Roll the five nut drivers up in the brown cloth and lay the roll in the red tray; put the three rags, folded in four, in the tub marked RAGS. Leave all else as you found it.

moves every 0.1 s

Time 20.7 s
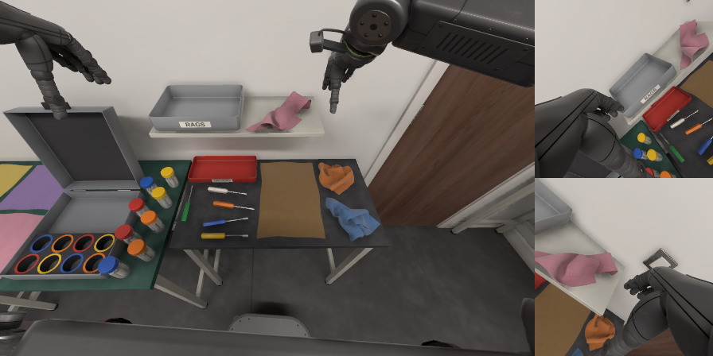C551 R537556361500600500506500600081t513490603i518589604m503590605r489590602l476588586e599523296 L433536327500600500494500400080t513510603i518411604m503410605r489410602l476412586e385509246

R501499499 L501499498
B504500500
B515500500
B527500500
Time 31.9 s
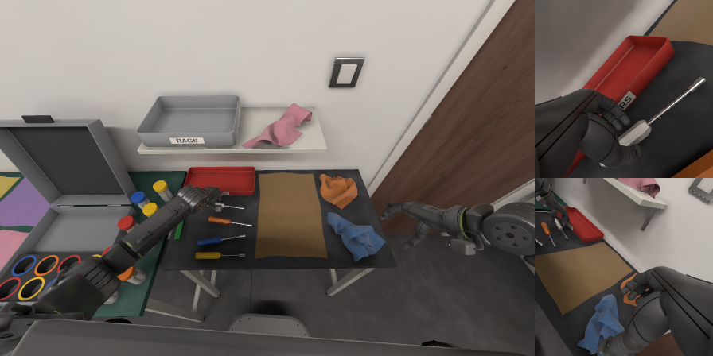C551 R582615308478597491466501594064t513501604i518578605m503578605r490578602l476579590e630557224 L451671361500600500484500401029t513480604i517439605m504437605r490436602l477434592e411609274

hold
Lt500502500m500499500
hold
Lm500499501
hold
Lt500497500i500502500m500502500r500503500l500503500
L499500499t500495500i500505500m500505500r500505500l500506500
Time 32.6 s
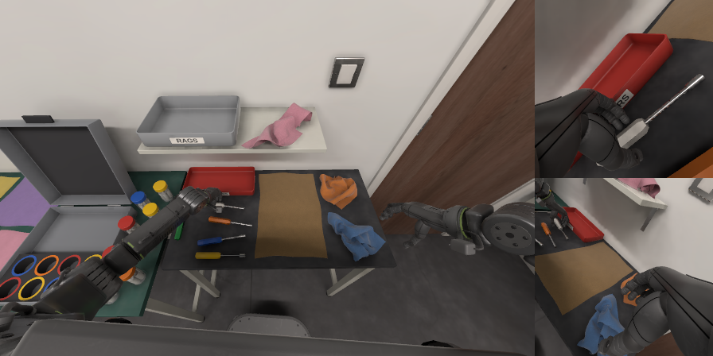C551 R582615308478597491466501594064t513501604i518578605m503578605r490578602l476579590e630557224 L451672361500600500484500401035t512485604i517437605m504437606r490436602l477435592e412610274

Lm500506500r500505500
Lt500496500i500505500m500505500r500505500l500505500
Lt500496500i500504500m500506500r500505500l500505500
Lt500496500i500504500m500506500r500505500l500505500
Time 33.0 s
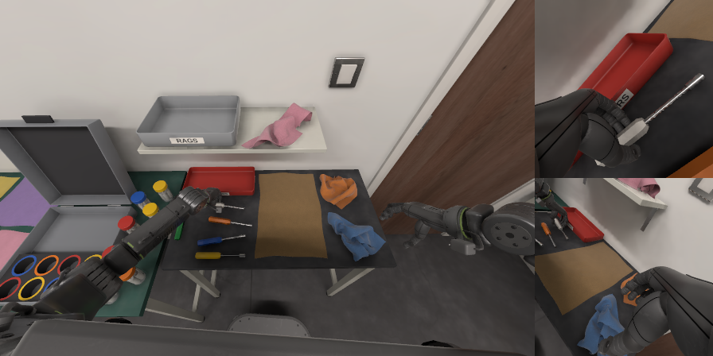C551 R582615308478597491466501594064t513501604i518578605m503578605r490578602l476579590e630557224 L451672361500600500484500401023t512479604i517443605m504444605r490443602l477442592e412610274

Lt500496500i500505500m500505500r500505500l500505500
Lt500496500i500505500m500506500r500505500l500505500
Lt500501500i500505500m500500499r500505500l500505500
Lt500496499i500501500m500502499r500506500l500505500
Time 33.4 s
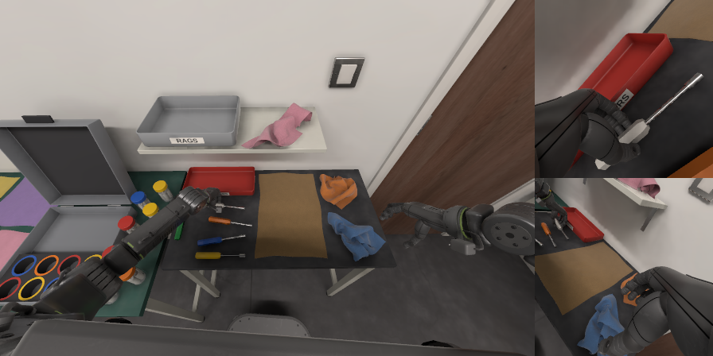C551 R582615308478597491466501594064t513501604i518578605m503578605r490578602l476579590e630557224 L451672361500600500484500401018t513478605i517447606m504448606r490448602l477448592e412610274

Lt501488497i500503499m500503499r500504500
Lt502480494i500506497m500505498r500502499
Lt501479494i500508497m500505498r500503499
Li500510497m500506498l500501500
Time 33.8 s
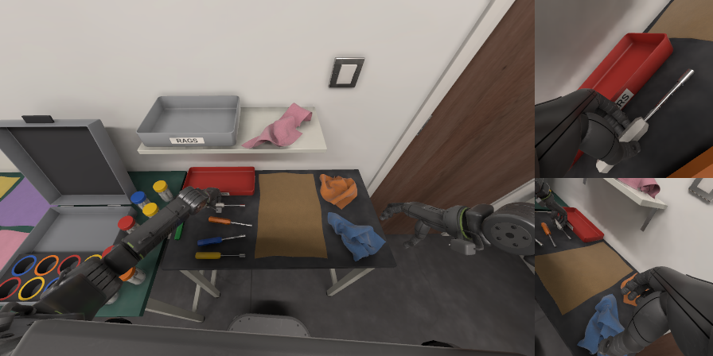C551 R582615308478597491466501594064t513501604i518578605m503578605r490578602l476579590e630557224 L451672361500600500484500401015t514476604i517447605m503448605r489450603l477451592e412610274

Lt500482494r500503499
hold
Lt499482494m501507497r501504499
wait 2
L501490499
